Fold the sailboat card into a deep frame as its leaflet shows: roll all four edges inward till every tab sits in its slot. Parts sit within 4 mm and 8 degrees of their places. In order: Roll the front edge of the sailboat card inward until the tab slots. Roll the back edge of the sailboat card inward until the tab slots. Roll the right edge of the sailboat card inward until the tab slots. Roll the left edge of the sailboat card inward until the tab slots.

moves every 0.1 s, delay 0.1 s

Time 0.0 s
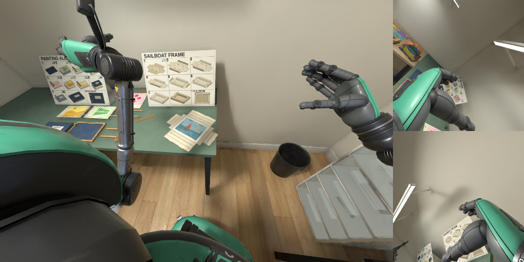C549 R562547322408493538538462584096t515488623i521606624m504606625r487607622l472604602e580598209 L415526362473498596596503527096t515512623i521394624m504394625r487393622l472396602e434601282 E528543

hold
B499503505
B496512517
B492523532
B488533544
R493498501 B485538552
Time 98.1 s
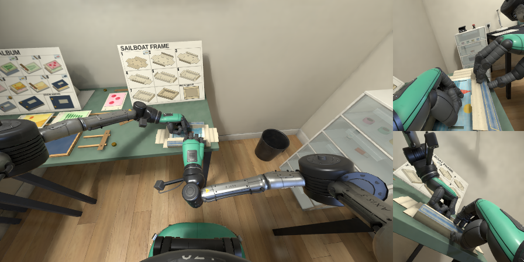C550 R489616328499567574499426567015t516532624i521562625m504562625r487562621l472564610e573580279 L484620344549583474415539464000t521456580i517448626m506456574r490460566l477461559e403557286 E501541

R500499508498500501500
R501498508498500500500 Li499497500
Rt501512497 L502525493i499497500
R500499507 Li499497500
R500499506500501501500t501511497 Li499497500
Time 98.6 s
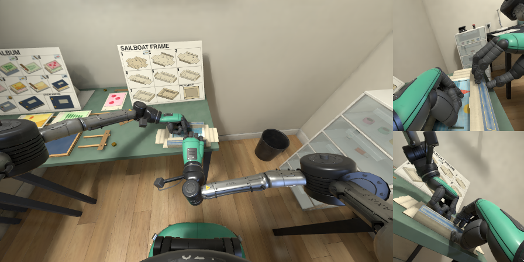C550 R489616329498570572498428570014t515533624i521562625m504562625r487562621l472564610e574580279 L484620344549583474415539464000t521456580i517449625m506456574r490460566l477461559e403557286 E501541

Li499497500
Li499497500
R501500505500500500500
R502500503497500500500t501509498 L502524494
R503500501495500500500 L502523496
R503501501495500500500e504496502 L502523497
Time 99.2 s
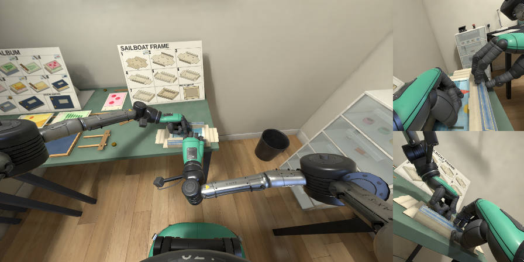C550 R489616329499571570499430571011t516536623i521562625m504562625r487562621l472564610e574580279 L484620344549583474415539464000t521456580i517449625m506456574r490460566l477461559e403557286 E501541

R502502502495500500500t500501499 L501522497i499497500
R501503503495500500500t499498500
R501504503496500500500t499495501
R501504502497500500500t499493502 Li499495501
R501504502t499492502
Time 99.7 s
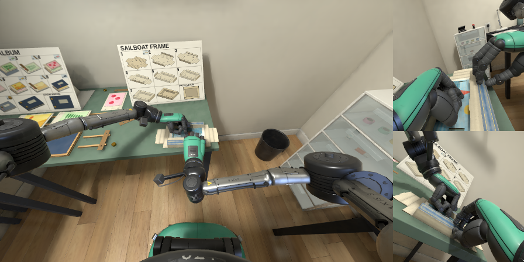C550 R490617328499577564499436577008t516539622i521562625m504562625r487562621l472564610e575578279 L485620345548583473415538465000t521456580i517451625m506456574r490460566l477461559e404557286 E501541

Li498495501
Rt500498501 Li498494501
hold
Rm500499501 Li498494501
hold
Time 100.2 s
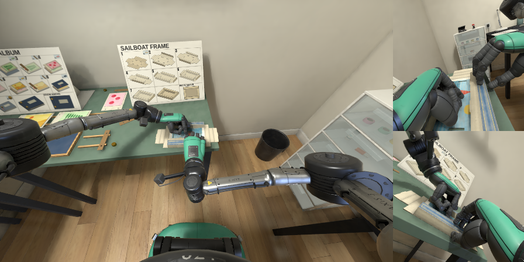C550 R490617328499578563499437578015t515532625i521562625m504562625r487562621l472564610e575579279 L485620345548583473415538465000t521456580i517450625m506456574r490460566l477461559e404557286 E501541

Li498494501
Rm501499500
R500503502
Li498493501
R500502502m500499499 Li498493501
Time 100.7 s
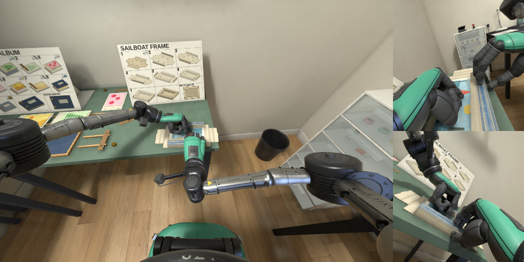C550 R490617328499578563499437578015t515532625i521562625m504562626r487562621l472564610e575579279 L485620345548583473415538465000t521456580i517450625m506456574r490460566l477461559e404557286 E501541

Li498493501
Li498493501
Li498493501
hold
Rm499499500 L501521497
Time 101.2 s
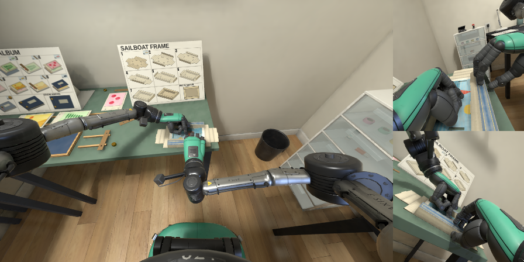C550 R490617328499578563499437578014t515532625i521562625m504561625r487562621l472564610e575579279 L484620345548583473415538465000t521456580i517450625m506456574r490460566l477461559e404557286 E501541

L501515497
R500502504500499500500 L501508497i498492501
R500502504501499500500 L501504497i498493501
Rm500501500 L502501497
R500501500501500500500 L505500497496503503500
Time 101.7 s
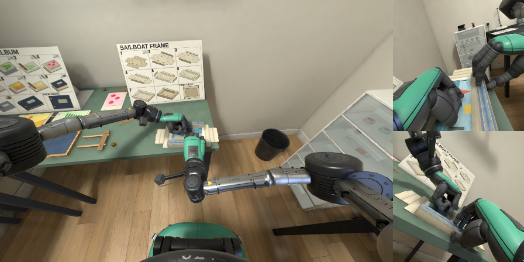C551 R490617328498577564498436577014t515532625i521562625m504560625r487562621l472564610e575578278 L484620343547584472414536465000t521456580i517448626m506456574r490460566l477461559e403555285 E501541

L507500497493507504500
R500501500501500500500m501501501 L508501497491509504500i499497500
L507502496491509504500i500503499
R500501501501500501500 L505502493494506502500
L503503490i500503499
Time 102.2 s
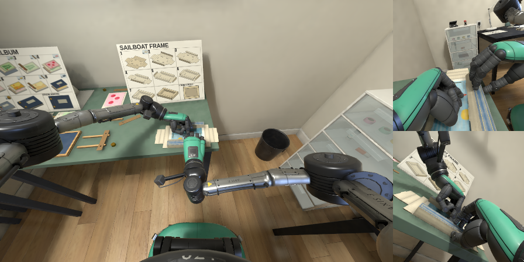C551 R490617328498576565498435576015t515532625i521562625m504562625r487562621l472564610e575579278 L487620341538582457408527471000t521456580i517449625m506456574r490460566l478461559e411555290 E501541

R500502501500500500500 L501504489i500499500l500500501
L500504490
Rt500500499 L500503491
R500502502m499501500 L500503491i500499500
R500502503 L500503493
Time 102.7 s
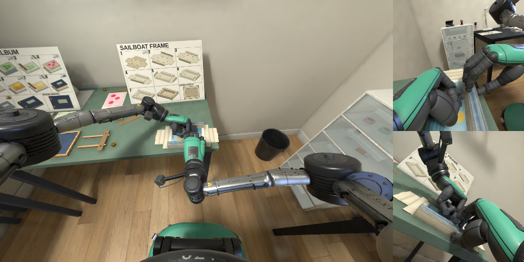C551 R490618328498576565499435576015t515532625i521562625m505562626r487562621l472564610e575579278 L488620337537582455408527473000t521456580i517453624m506456574r490460566l478461560e409554289 E501541

Rt501501500 L500503493
R500502503t501500500r500499500l500499500 L500503494
Rt501505499i500497499m500498499r500494500l500495500 L500503494
Rt501507498i500496499 L500503494
R500503503 L500503494
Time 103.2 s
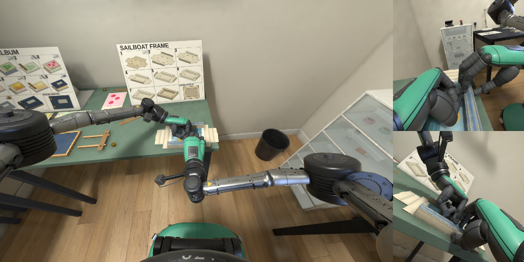C551 R490618329498576565499435576016t514531624i521562625m504562625r487560622l472562610e575579278 L488620335537582455408527472000t521456580i517452624m506456574r490460566l478461560e408554289 E501541

Ri500499500r500499499 L501503493i500498501
Rr500498499 L501503492
R501503504t502506499 L501503491i500497501
Rr501499500 Li500499500
Li500501499
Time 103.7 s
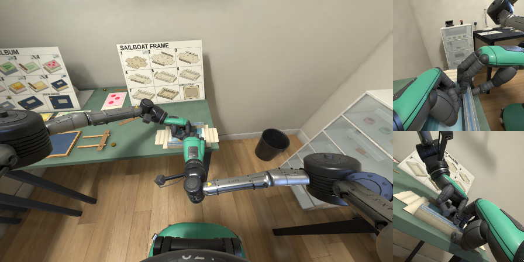C551 R490618328498576565499435576014t514531623i521559625m503562625r487558621l472559610e575579278 L487620334537582456408527472000t521456580i517450625m506456574r490460566l478461560e406554288 E501541

R500504505 L503504493
Li500501499
hold
hold
R501504503 L502503496499501500500
R501504501500499500500 L502503499i500501499
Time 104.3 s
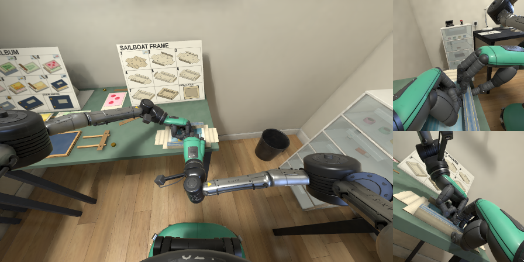C551 R490618329498576565499435576014t514531623i521559625m504562625r488558622l472559610e575579278 L487620334537582456408527472000t521456580i517451625m506456574r490460566l478461560e406554288 E501541

R501504500 L502502502499500500500
R502503499 L500502504500499500500
R501499498499500500500 L498500506502498500500i500499500
R501495497498500500500t502503500i500497499m501495499r500497499e502496502 L497498508504498500500i500499500
R501491496t501505499m501495499r500498499l500499500e502495503 L496495508506498500500
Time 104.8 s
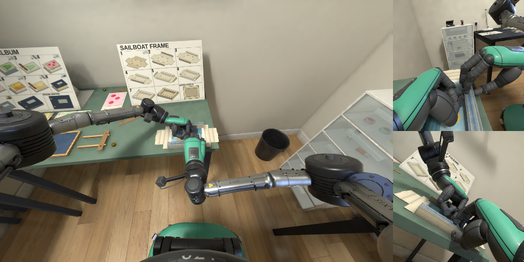C551 R490618328498576565498435576013t515534623i521561625m503564626r488559622l472559610e576579277 L488620336538582456408527471000t521456580i518454624m506456574r490460566l478461560e407554288 E501541

R501489496499500500500t499496501i500502500m500501500r499504500l500505500 L496493507508497500500
R500489496499500500500i500503501 L494491507511496500500i500499500
R500489497499500500500 L494491507512496500500
R500490498 L496494504508498500500
R500491498 Li500499500
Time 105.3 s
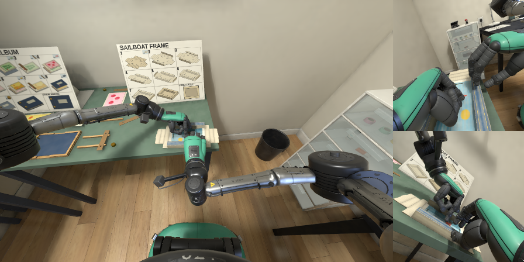C551 R491613325497578563498437578014t515532624i521561625m504562625r487561622l472564610e577577278 L485617340539588472410531471000t521456580i518455624m506456574r490460566l478461560e401551286 E501541

R500494499
hold
hold
hold
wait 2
R500499498
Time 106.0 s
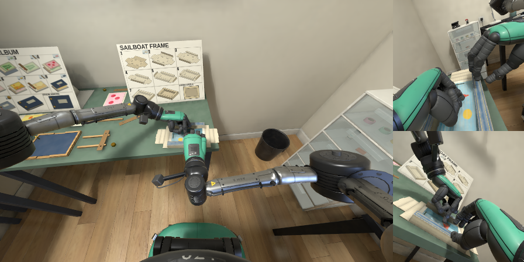C551 R491610325497578563498437578015t515532624i521561625m504562625r487562622l472564610e577577278 L485616341539588475410532471000t521456580i518455624m506456574r490460566l478461560e400551285 E501541

R500498497
L501500500
hold
hold
hold
R505503500500497500500 L495494507505496502500
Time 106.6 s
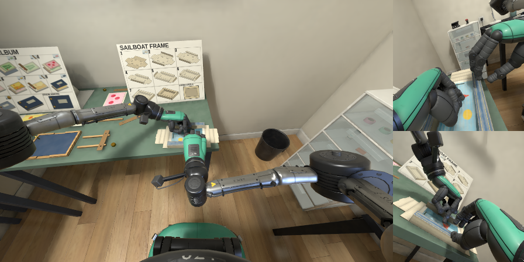C551 R491610324497578563498437578015t515532624i521561625m504562625r487562622l472564610e577577278 L485616341539588475410532471000t521456580i518455624m506456574r490460566l478461560e401551285 E501541

R510506501500493500500 L490489514511492504500
R512507501501492500500 L487488518513491504500
R511506500501493500500e519489497 L487492521512493504500
R509506501501493500500 L484496526511494504500
R508506502501494500500 L482499530511495504500
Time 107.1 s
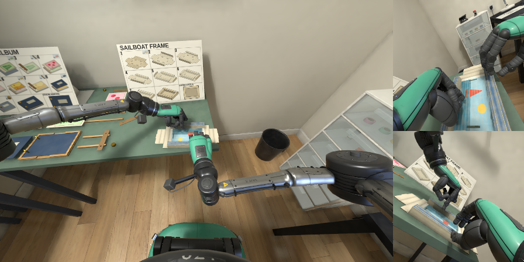C551 R495613325491577563490437577015t515532624i521561625m504562625r487562622l472564610e585573277 L480612349536593494412532466000t521456580i518455624m506456574r490460566l478461560e396547283 E501541

R507507501502495500500 L483501528509496503500
R506506501503495501500 L487502522507498503500
R506506502503495501500 L492504513505499502500
R505505502503496501500 L496507505503499501500
R502503501502497501500 L499511501
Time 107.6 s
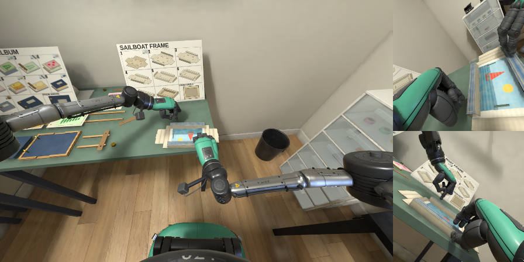C551 R498616326484575565482433572015t515532624i521561625m504562625r487562622l472564610e592570274 L472613362531595510412532465000t521456580i518455624m506456574r490460566l478461560e397547283 E501541

L500513500501500500500
L500509500
hold
hold
hold
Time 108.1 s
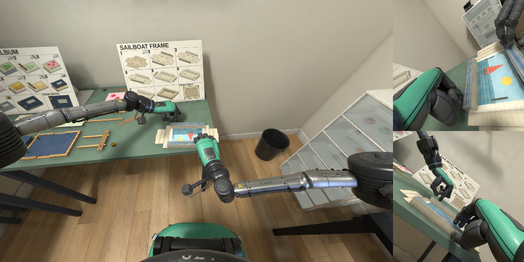C551 R499617326482573566481432571015t515532624i521561625m504562625r487562622l472564610e593570273 L472618363531594512412533465000t521456580i518455624m506456574r490460566l478461560e398550283 E501541

R500500501 L500500497
R501500504 L499500495
R505499506500499500500 L495500493500499500500
R510499508500498500500 L491499492500498500500
R512500512500497500500 L488499488500496500500
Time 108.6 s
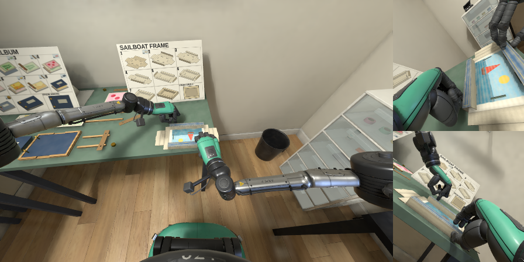C551 R500617328481573565480432571015t515532624i521561625m504562625r487562622l472564610e594569273 L471618361530595512412533465000t521456580i518455624m506456574r490460566l478461560e396550282 E501541

R514500516500496500500 L487499483500495500500
R515500522500494500500e512484499 L486500477500495500500
R514500528500493500500e510483500 L486499472500494500500
R511500533500493500500e506487502 L489500468500493500500
R506500535500493500500e501490505 L495499465500492500500
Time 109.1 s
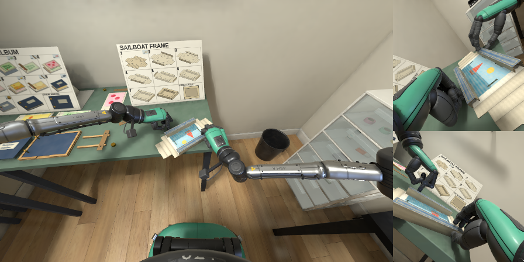C551 R507617340475573563473432568015t515532624i521561625m504562625r487562622l472564610e600563272 L463618349528595516416532456000t521456580i518455624m506456574r490460566l478461560e386546273 E501541

R500501534500492500500e495494508 L501500465499493499500
R495499532500493500500e491496510 L506499469500494499500
R492500527500494500500e489499511 L509500473500494500500
R491499522500495500500e489500510 L510499478500495500500
R491500517500496500500e490501508 L510499484499496500500
